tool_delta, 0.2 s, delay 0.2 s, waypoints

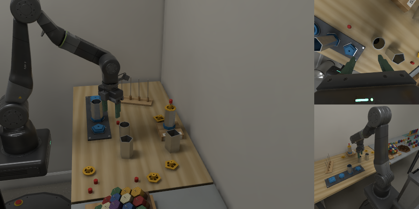R -177 720 1158, 0 100 0, 77 0 -64, 69. Base. Camera 1672, 2 50 86, 100 -4 0

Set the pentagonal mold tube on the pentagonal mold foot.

R471593508499500525500 B500500500
